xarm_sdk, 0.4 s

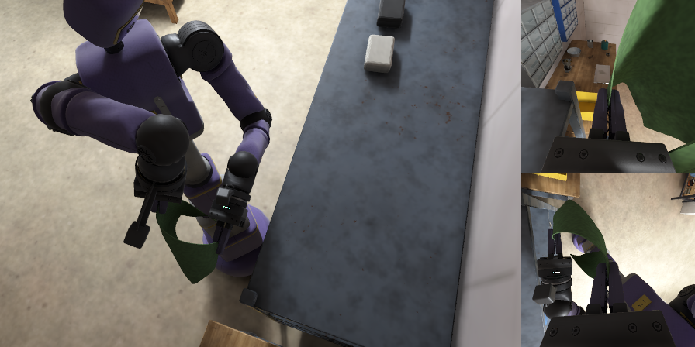R 370 -31 1661, -2 -39 -92, -47 -81 35, 2. L 426 12 1489, 70 -68 -21, -70 -71 -4, 2. Camera 644 88 2189, -42 10 -90, 43 90 -11
right.set_servo_cartesian([369.9, -30.6, 1661.0, 159.0, -9.3, -26.5])
right.set_gripper_position(23)
left.set_servo_cartesian([425.6, 11.8, 1488.6, -169.9, -77.7, -54.3])
left.set_gripper_position(24)

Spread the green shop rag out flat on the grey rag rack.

right.set_servo_cartesian([369.9, -30.7, 1661.1, 159.0, -9.4, -26.6])
right.set_gripper_position(0)
left.set_servo_cartesian([426.3, 13.1, 1488.3, -169.9, -77.7, -54.3])
left.set_gripper_position(5)
